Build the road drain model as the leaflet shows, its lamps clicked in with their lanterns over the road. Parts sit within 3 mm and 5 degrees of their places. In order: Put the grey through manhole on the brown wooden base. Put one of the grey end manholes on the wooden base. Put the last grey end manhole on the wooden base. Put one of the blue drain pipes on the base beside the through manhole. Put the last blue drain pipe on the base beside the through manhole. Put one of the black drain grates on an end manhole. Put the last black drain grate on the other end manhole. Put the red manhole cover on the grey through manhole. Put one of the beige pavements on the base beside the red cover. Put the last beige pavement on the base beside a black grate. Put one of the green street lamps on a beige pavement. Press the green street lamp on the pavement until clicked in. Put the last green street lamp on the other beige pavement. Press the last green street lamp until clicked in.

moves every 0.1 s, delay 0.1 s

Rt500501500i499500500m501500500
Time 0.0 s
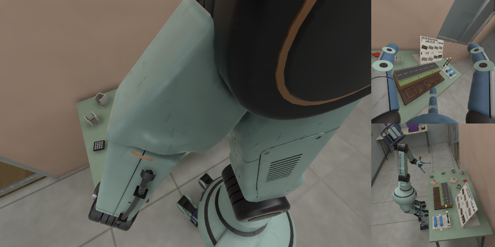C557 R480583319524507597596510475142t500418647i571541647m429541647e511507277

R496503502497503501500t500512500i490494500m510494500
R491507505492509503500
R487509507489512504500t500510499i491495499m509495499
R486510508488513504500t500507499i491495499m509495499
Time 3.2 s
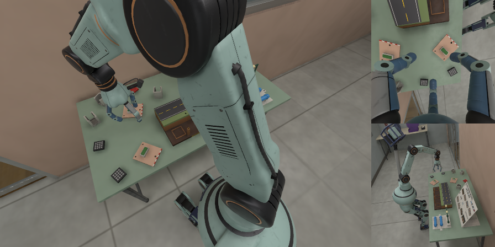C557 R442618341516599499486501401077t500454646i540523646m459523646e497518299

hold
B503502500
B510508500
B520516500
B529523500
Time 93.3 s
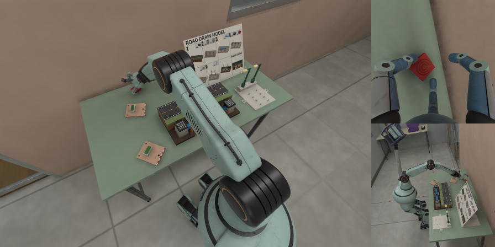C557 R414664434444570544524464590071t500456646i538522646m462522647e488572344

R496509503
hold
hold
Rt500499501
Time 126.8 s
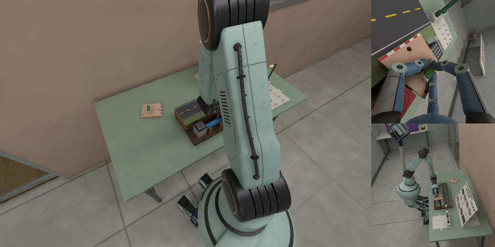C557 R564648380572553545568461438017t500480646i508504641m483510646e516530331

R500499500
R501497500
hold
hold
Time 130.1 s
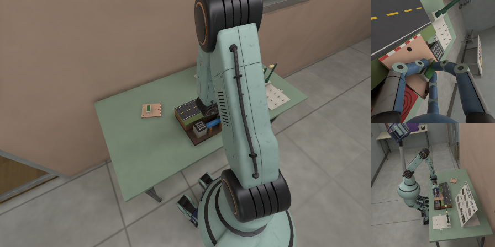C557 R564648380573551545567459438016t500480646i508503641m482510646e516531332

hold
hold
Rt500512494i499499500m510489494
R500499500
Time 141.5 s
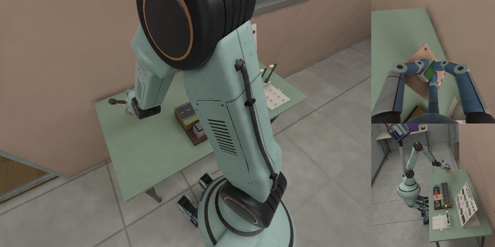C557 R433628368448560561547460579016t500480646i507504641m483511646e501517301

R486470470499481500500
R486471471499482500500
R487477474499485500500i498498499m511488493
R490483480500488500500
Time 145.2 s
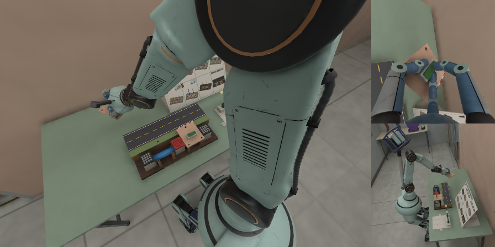C557 R424610348429560536513461591016t500480646i508503641m482510646e516508290

B495463500
B495465500
B495465500
B495467500
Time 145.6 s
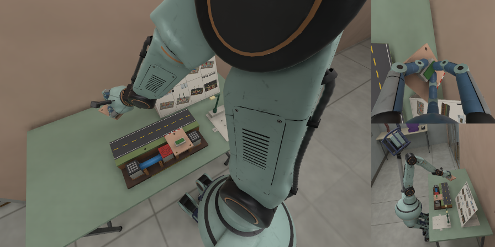C557 R424610348429560536513461591016t500480646i508503641m482510646e517508290

B495469500
Ri499500500m511487493 B496471500
B496473500
B496475500
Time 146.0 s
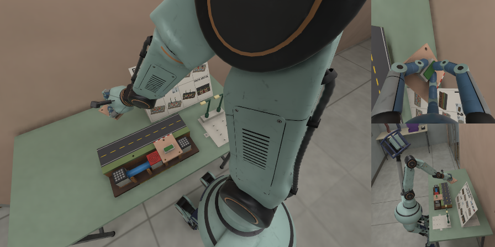C557 R424610349429560536513461591016t500480646i508503641m482510646e515508289

B497477500
B497479500
B497482500
B498484500
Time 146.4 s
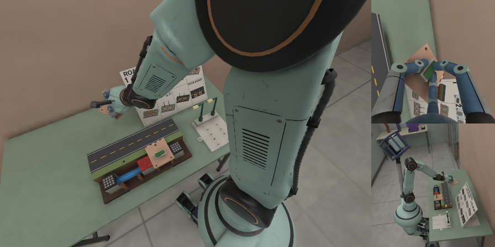C557 R424610348429560536513461591016t500480646i507503641m482510646e515508289

B498487500
B498490500
B499493500
B500495500
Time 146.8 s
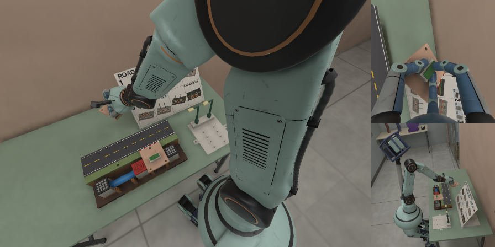C557 R424610348429560536513461591016t500480646i507503641m482510646e515508289

hold
hold
hold
hold
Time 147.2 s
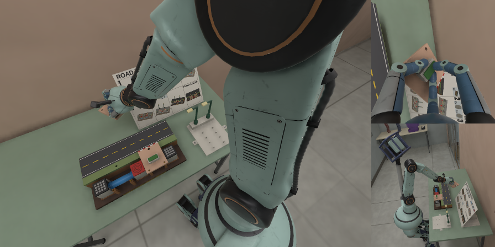C557 R424610348429560536513461591016t500480646i507503641m482510646e515508289

Rt499511495i500501500m512487492
hold
hold
R501506488500494500500
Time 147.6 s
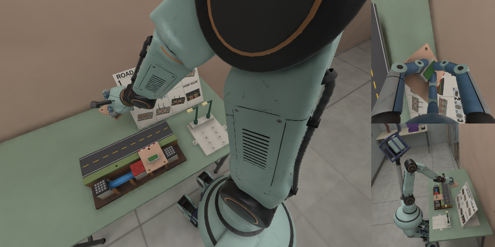C557 R424610348429560536513461591017t500480646i508504641m482510646e515508289

R503512476500488500500
R504516467500485500500
R504517463500483500500
R504518460499480500500
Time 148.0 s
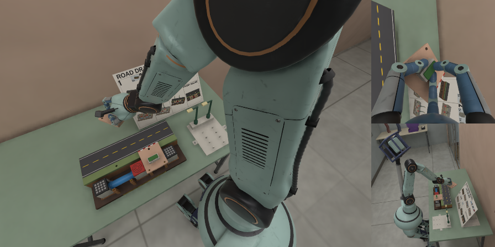C557 R425615337423560524497461592017t500480646i508504641m482510646e514509290

R504518460499480500500
R505518461499481500500
R505519460500480500500
R504519460500480500500t499511495i501499500
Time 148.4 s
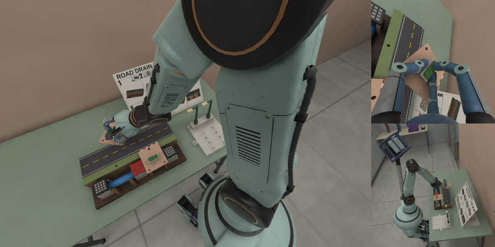C557 R426622322420560504475461589017t500480646i508504641m482510646e512510292

R503518461499481500500
R503519461499480500500i497498498m512488492
R504520462500480500500
R503523464500481500500t499510495i499501500m512487492
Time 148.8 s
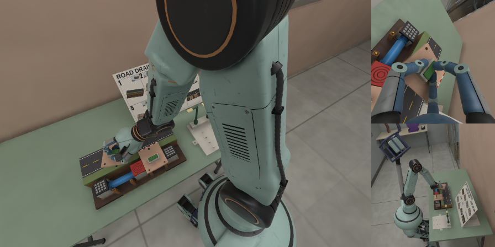C557 R428632302423560477447461575016t500480646i508503641m482510646e503514297

R503525468499482499500
R502525480499487499500
R501522492500493500500
R500513498t499511495i501500500
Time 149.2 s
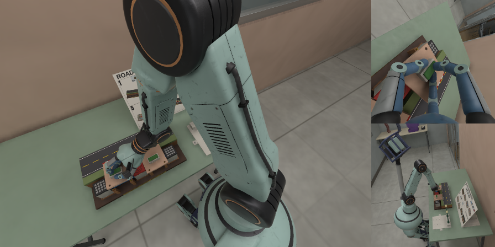C557 R430643290431560461432462562017t500480646i507504641m482510646e493522303

hold
R501500500
Ri497498498m512489492
R500500500
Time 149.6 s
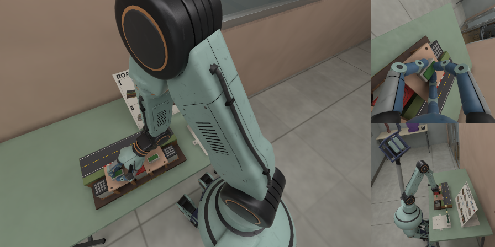C557 R430645290431560460431461561017t500480646i508504641m482510646e492523304

R499501500501499502500t499511495i500500501m511487492
R499502499502499504500
R499502498503499505500
R499502498503499505500
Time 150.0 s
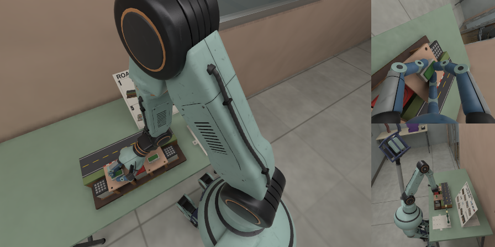C557 R429645289430559460432459560017t500480646i508504642m482510646e491524305

R499503499t499510496i499500499m511488493
R500505500
R500506500
R500505500t499511495i499499499m512488492
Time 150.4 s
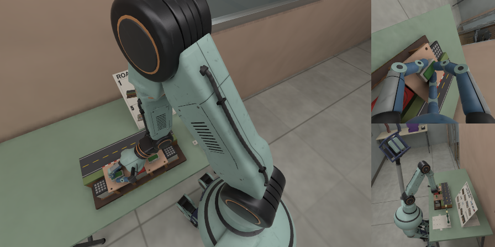C557 R429647289427557461433454558017t500480646i508504641m482510646e489526307

R500505500
R500505500
R500503500
Rt499510496m511488493
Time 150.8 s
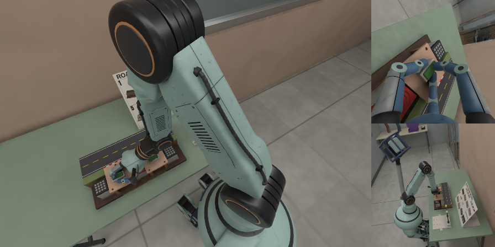C557 R429649289427557461433454558017t500480646i508504641m482510646e487528307

R500500500
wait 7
R500499500t500505498m506494497
R500498500t500499500i499500500m501500500
R500498500t500498500i502501500m498501500
Rt500496500i505503501m497502500
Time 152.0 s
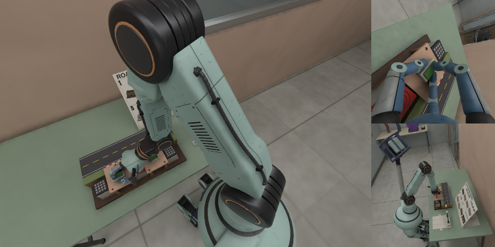C557 R429649289427557461433454558018t500479646i507504641m481510646e488527307

R500499500t500497500m497502500
Rm498501500
Rt500499500i507504503m498501500
Rt500499500i509505504
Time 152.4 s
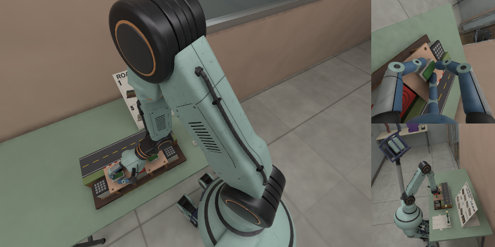C557 R429649289427557461433454558026t500475646i512506642m478512646e488527307

Rt500498500i509505503m499501500
Ri506504502
hold
Ri502501501
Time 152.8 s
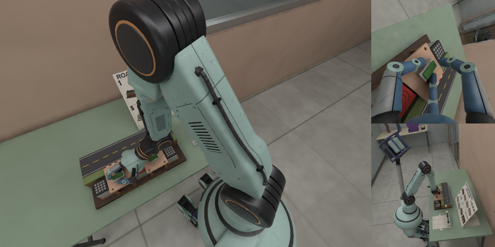C557 R429649289427557461433454558036t500473646i522513646m477513646e488527307

hold
R500493500
R500481500i501501500
R501472502502500500500
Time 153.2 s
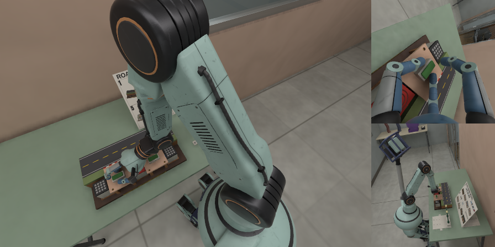C557 R429646289427557461433454558037t500473646i523513646m477513646e489526306

R502469505505501501500
R502474510510502501500
R503483517515503501500
R504489523517503500500
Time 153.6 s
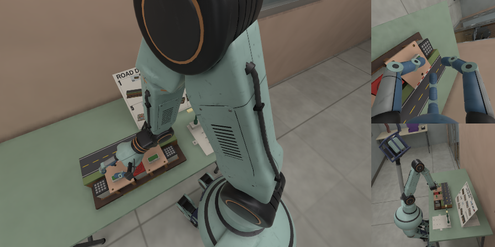C557 R430634294426561472435445553038t500473646i523514646m477513646e503514296

R505491525517504499500
R506492526518504498500
R507492527518504496500
R508492529517504495500
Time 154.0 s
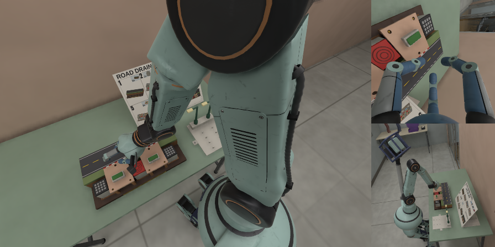C557 R432630306427567493436435540038t500473646i523514646m477513646e511510291

R509492530517504494500
R511493531517504493500
R514492532516504491500
R517492533515504489500
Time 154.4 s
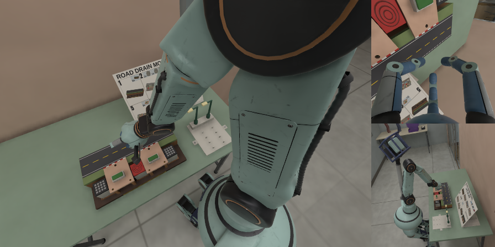C557 R437628318433573512432432529038t500473646i523514646m477513646e516507287

R520492533513505488500
R524491534511505486500
R529491535509506484500
R533491534508506483500
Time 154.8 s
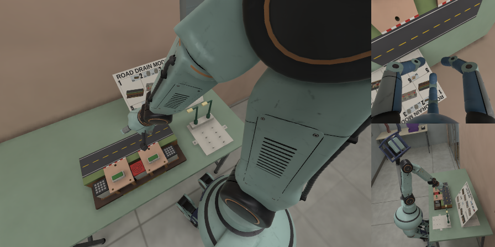C557 R447624333448580529422442522038t500473646i523514646m477513646e522506283

R536490531505506483500
R540491529501506483500
R542492526498506482500
R543494524495506483500
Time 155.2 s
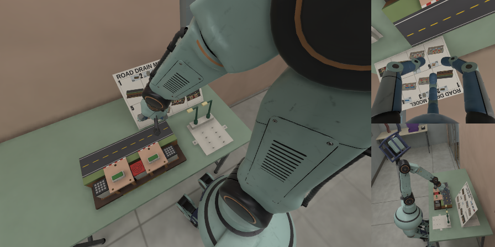C557 R466621347475590536411464527038t500473646i523514646m477513646e526504280

R545495521491507485500
R544496517488507487500
R543498515487507490500
R541500514485507493500
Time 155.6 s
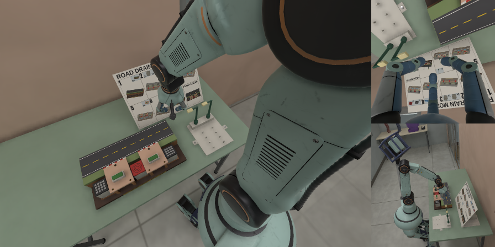C557 R483619354494597525409484538038t500473646i523514646m477513646e526505281

R540502512484508496500
R531506509486506498500
R521513506490504499500
R510513503494502499500
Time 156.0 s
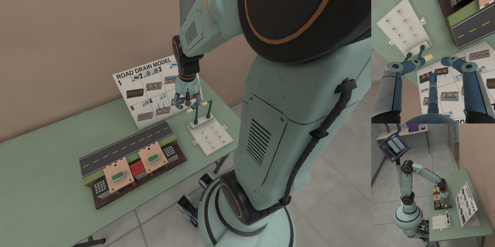C557 R498621358499600503412498548038t500473646i523514646m477513646e523506288

R503507501
hold
R500500500
hold
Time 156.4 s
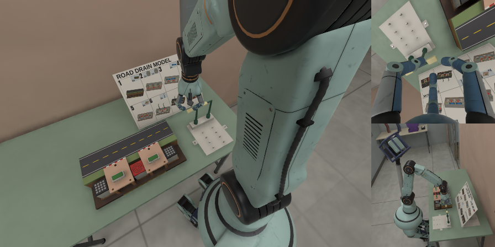C557 R500624358500600500413500549038t500473646i523514646m477513646e522508293

hold
R500504500500501500500
R500508500
R500510501
R500511501
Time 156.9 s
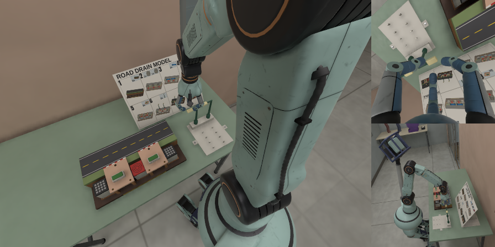C557 R500626358500600500413500550038t500473646i523514646m477513646e521508295

R500511500
R500511500
R500510500
R500508500
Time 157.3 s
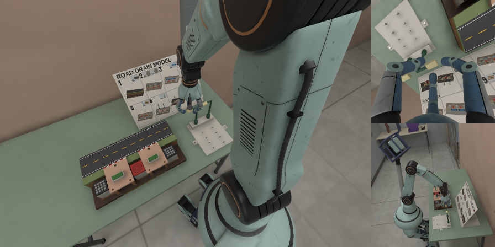C557 R500631359500600500413500550038t500473646i523514646m477513646e520509298

hold
R500501500
Rt500505500i496497500m505497500
Rt500511500i490494500m510494500
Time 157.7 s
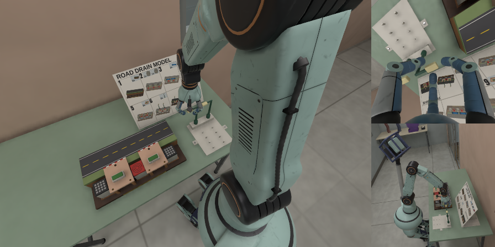C557 R500633359500600500413500550038t500473646i523514646m477513646e519510298

Rt500511500m510494500
Rt500510500i490494500m509495500
Rt500502499i496498498m505497498
Rt500507496i490494494m511494493
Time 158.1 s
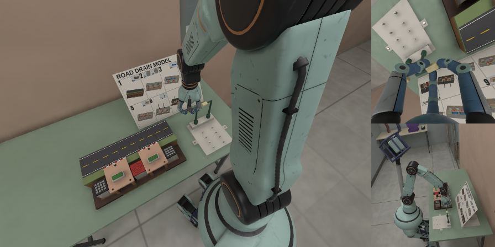C557 R500633359500600500413500550018t500484647i515509647m485509648e519510298

R500501500t500512493i484491489m517490488
hold
Rt500512494m515491491
Ri486492492
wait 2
R500487500
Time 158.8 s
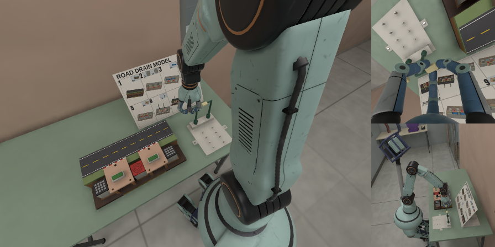C557 R500633359500600500413500550015t500484646i514507645m487508646e519510298

R499474499500501501500
R495472496500507500500
R490477494500513500500
R484482493500517500500
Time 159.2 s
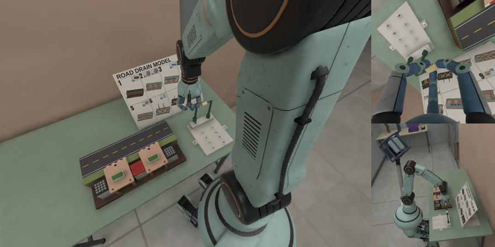C557 R498623358500600500417500556015t500484646i514507645m487508646e522507291

R481486490499518499500
R480489489499518499500i486493492m514490491
R479489489500519500500
R479490488500519500500
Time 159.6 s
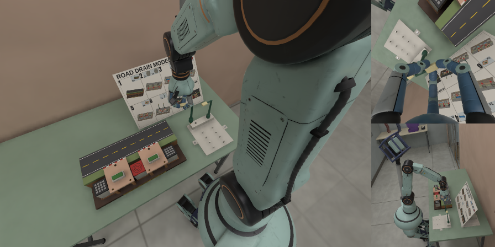C557 R491618354501600500433501574015t500484646i514507645m487508646e522506288

R480491488500518500500
R479492489499518500500
R479492489499518500500
R479492488500518500500
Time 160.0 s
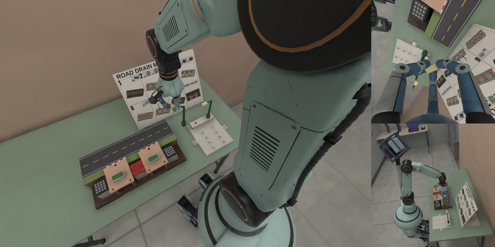C557 R481613348501600499460501591015t500484646i513508645m487507646e522506286

R479493488500518500500
R478493488500519501500
R478494488499519501500
R479494488499518500500
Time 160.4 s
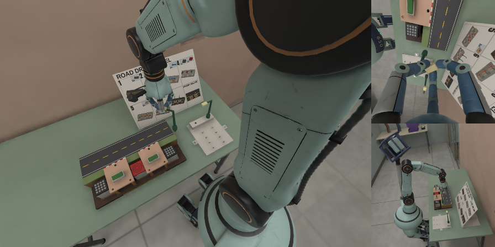C557 R471610342501600499487501599015t500484646i513508645m487507646e522506285

R478494489500518500500
R478495488500518500500
R478496488499519500500
R478497488499519500500
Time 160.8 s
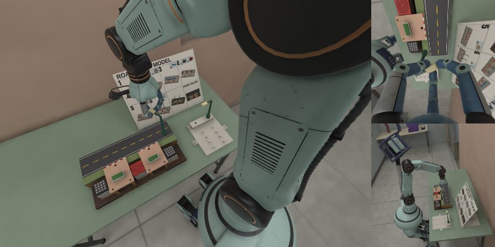C557 R463607337501600499511501599015t500484646i513508645m487507646e520506286

R478497488500518500500
R478499487500518500500
R480503489499517501500
R486511493499513501500
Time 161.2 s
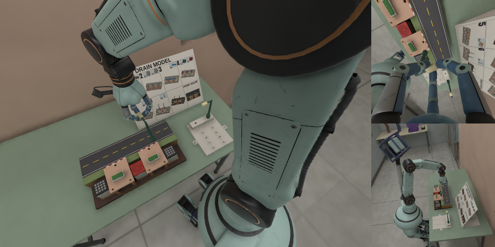C557 R453606332501600498539501592015t500484646i513508645m487507646e517507287

R493517496500507500500t500512493i487492493m514489491
R498512498500503500500
hold
R501500500
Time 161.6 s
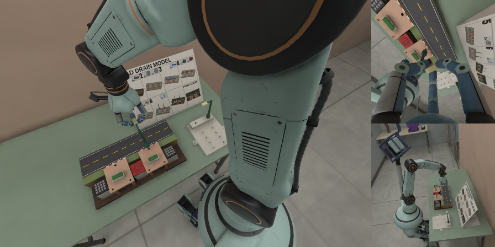C557 R449612329501600497550502586015t500484645i513507645m487507646e514508289

hold
hold
R500501500500499500500
R500503500500498499500
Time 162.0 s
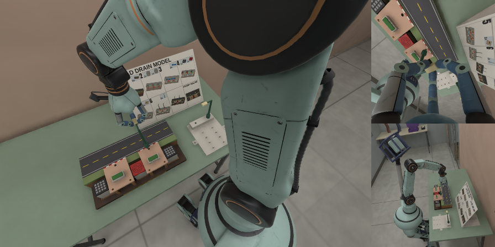C557 R449612330500600497551502586015t500484645i513507645m487507646e514508289

R500504500
R500504500
R500505500
R500505500
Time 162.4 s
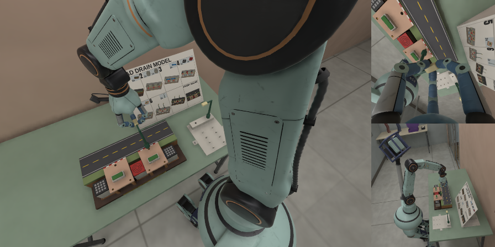C557 R449614330501600497549502587015t500484645i513507645m487507646e513509289

R500505500
R500505500
R500505500
R500504500
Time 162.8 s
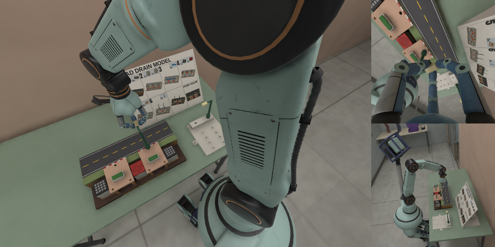C557 R449616330501600497549502587015t500484645i513507645m487507646e512509290

R500504500
R500504500
R500504500
R500505500
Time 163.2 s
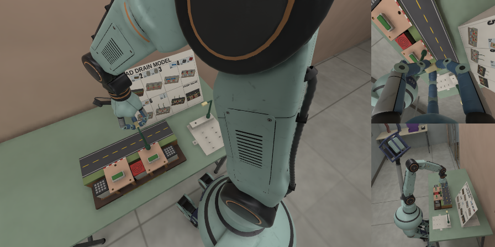C557 R449618330501600497549502587015t500484645i513507645m487507646e511510291

R500505500
R500504500
R500502500
hold
